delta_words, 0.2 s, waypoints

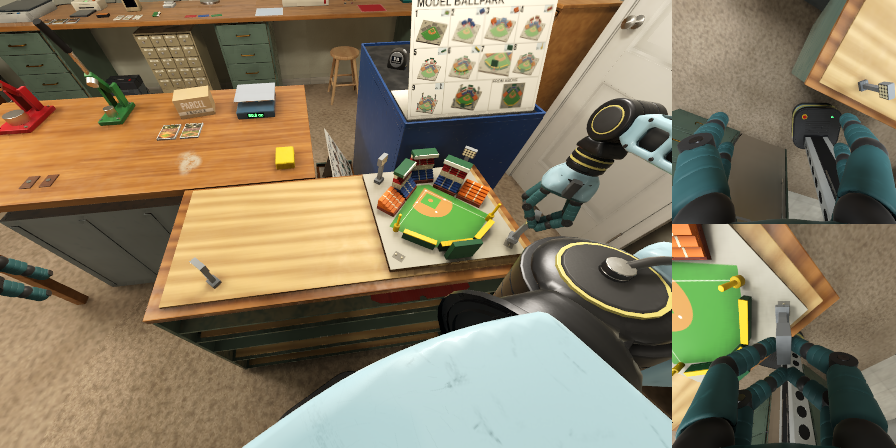R 446 441 345, -13 98 -17, 80 0 -61, 8, tips 19 -12 130, 19 12 131, -19 9 129, -19 -2 128. L -480 335 114, 0 100 0, 85 0 53, 112, tips 19 66 131, 19 -66 131, -19 -66 131, -19 66 131. Base. Head -32 53. Camera 583, 0 80 61, 100 0 0

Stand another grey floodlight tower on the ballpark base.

R down 2 tipaway 0 close 8t500514494i500477488m500483491r500515490 L right 0 B500500500 E500500
